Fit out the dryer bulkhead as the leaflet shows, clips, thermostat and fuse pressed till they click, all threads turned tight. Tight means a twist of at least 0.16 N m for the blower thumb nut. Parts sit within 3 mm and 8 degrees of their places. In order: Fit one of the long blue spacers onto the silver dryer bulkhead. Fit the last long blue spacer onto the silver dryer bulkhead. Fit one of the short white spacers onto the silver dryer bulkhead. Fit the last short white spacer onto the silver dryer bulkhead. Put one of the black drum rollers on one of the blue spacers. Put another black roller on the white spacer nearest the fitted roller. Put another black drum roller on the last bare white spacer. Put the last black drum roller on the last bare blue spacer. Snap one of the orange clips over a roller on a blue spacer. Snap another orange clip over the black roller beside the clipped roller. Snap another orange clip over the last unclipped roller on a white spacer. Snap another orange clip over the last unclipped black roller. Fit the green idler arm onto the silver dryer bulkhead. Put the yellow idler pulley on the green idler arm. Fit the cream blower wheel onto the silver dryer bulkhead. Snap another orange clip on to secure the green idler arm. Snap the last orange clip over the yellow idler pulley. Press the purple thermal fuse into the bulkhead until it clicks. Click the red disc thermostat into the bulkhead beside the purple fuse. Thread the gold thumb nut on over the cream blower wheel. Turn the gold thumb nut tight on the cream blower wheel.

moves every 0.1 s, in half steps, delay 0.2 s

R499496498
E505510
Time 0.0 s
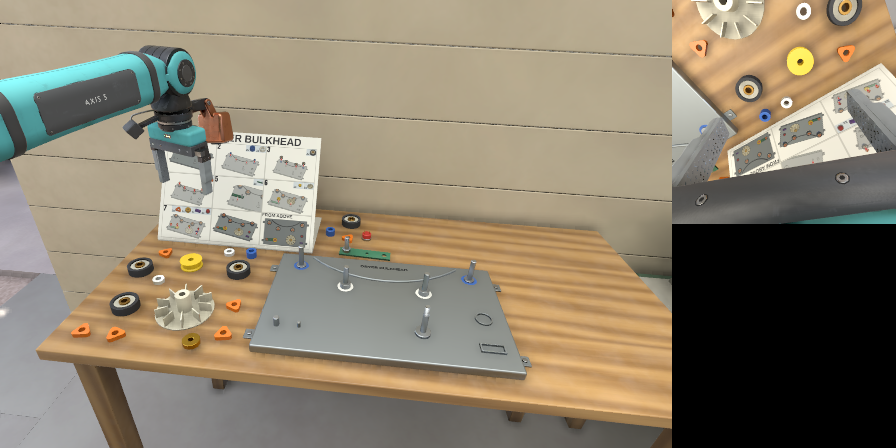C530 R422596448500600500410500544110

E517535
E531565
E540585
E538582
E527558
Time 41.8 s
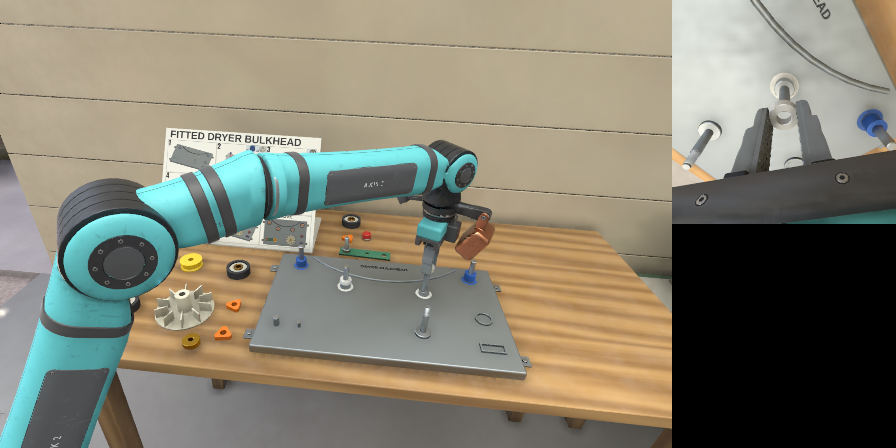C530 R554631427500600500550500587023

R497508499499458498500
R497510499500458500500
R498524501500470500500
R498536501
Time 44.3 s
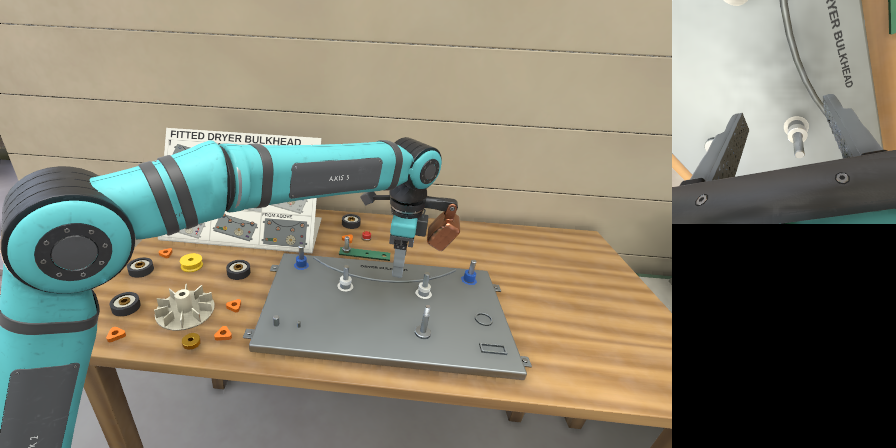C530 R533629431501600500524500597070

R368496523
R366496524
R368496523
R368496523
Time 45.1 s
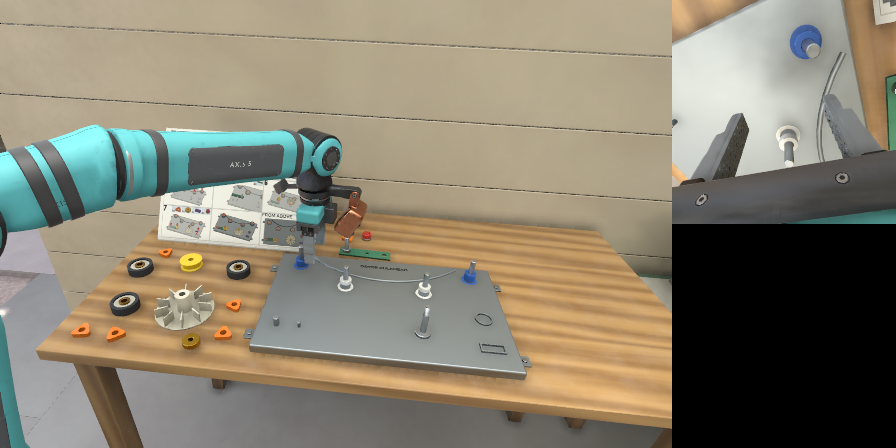C530 R486629439501600500525500597070

R368504525
R370512525
R376522523
R395538518
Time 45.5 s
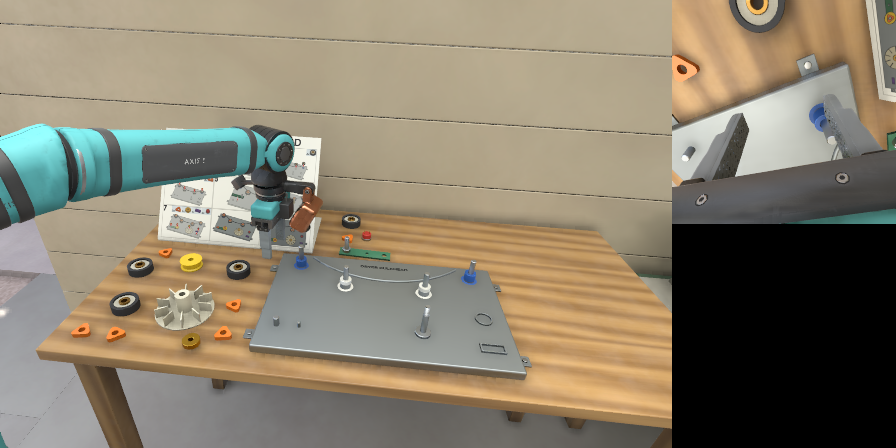C530 R460631444501600500525500597070

R417548515
R449550509
R472540505
R490522501
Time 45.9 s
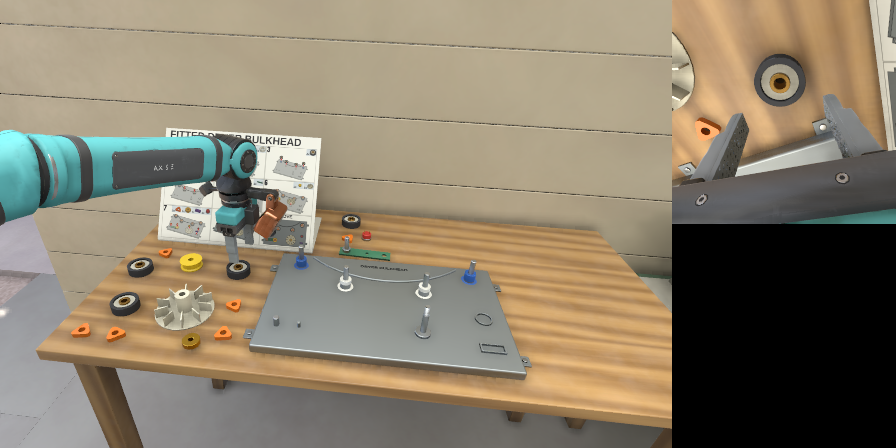C530 R447639447501600500525500597070

R498508499
hold
hold
hold
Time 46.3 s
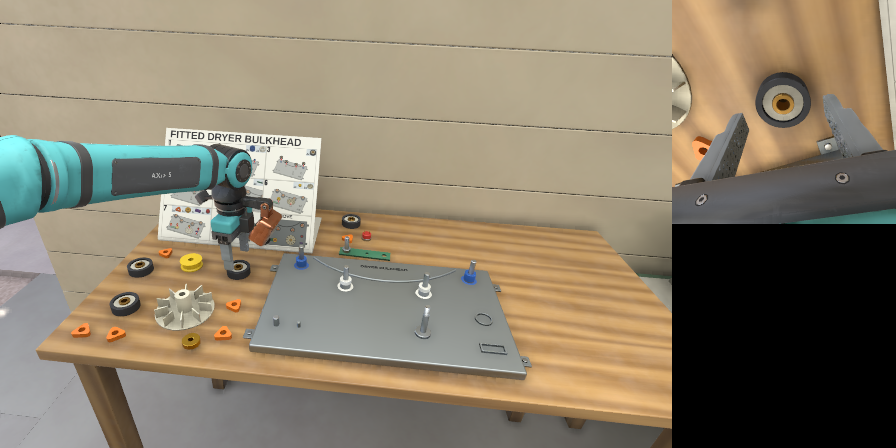C530 R446642447500600500524500597070

hold
hold
R501496498
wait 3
R498514499
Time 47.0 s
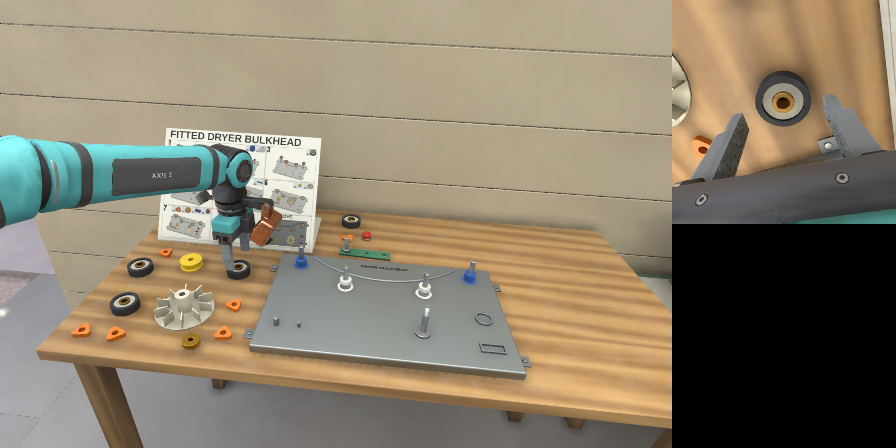C530 R446642447500600500524500597070

R498532499
R498544499
R500542498
R500528498
R500514498
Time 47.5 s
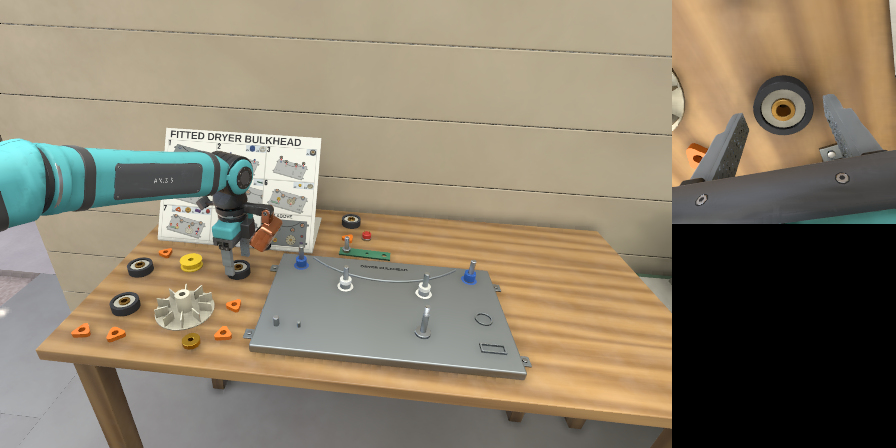C530 R446648447500600500524500597070

R500502498
hold
R500498498500500500460
R500496498500500500460
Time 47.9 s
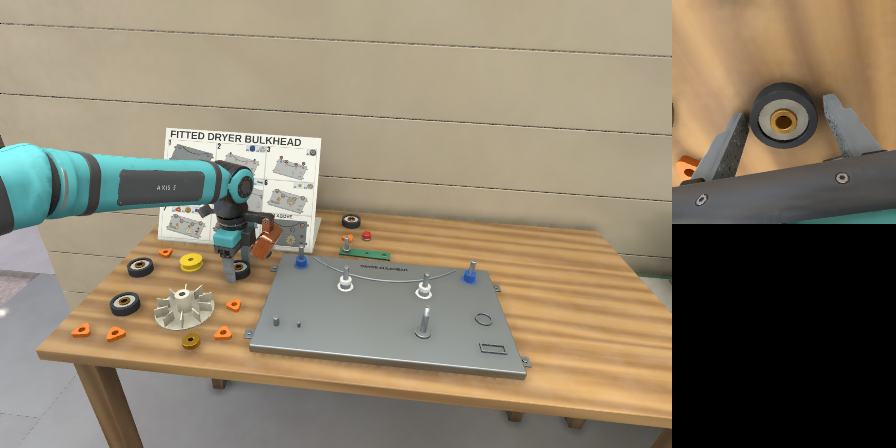C530 R446651447500600500524500597070

R500496498500500500460
R500496498500500500490
R500494500500500500490
R500478500500500500490
R500456500
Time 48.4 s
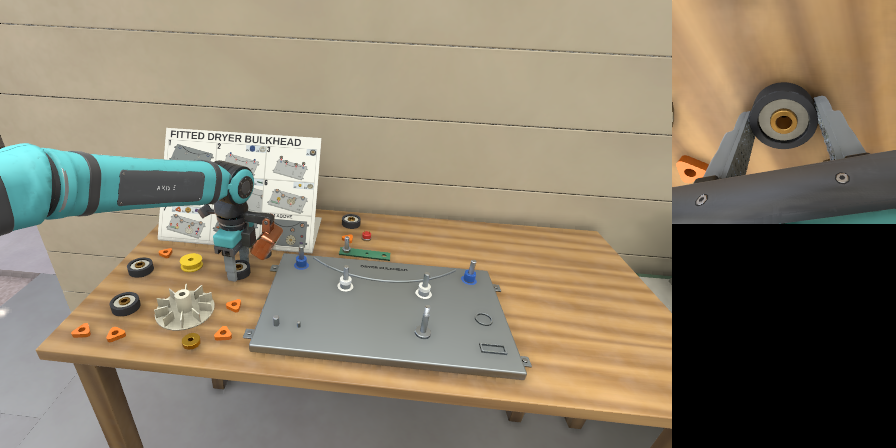C530 R446651447500600500524500597055

R504426499
R514404499
R535396499
R556402502
